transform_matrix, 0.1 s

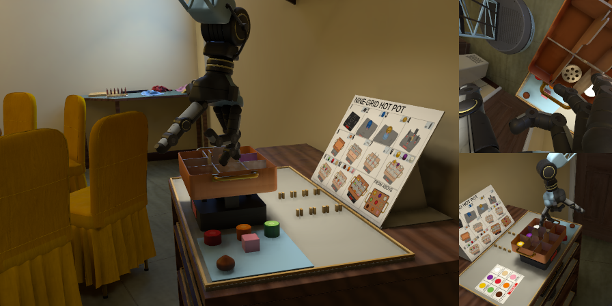R 610 -113 201, -23 -6 -97, 94 24 -24, 141, tips 0 -117 161, 30 110 168, 0 47 179, -30 -25 119. Camera 254 -1009 424, 40 89 -23, 90 -42 -4
matrix: -0.249 0.940 -0.233 0.610 0.969 0.242 -0.057 -0.113 0.002 -0.240 -0.971 0.201; gripper: 0.141; thumb: 0.000 -0.117 0.161; index: 0.030 0.110 0.168; middle: 0.000 0.047 0.179; ring: -0.030 -0.025 0.119

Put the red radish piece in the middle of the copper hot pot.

matrix: -0.307 0.922 -0.237 0.605 0.952 0.298 -0.073 -0.122 0.004 -0.248 -0.969 0.235; gripper: 0.142; index: 0.030 0.111 0.168; middle: 0.000 0.048 0.178; ring: -0.030 -0.025 0.120
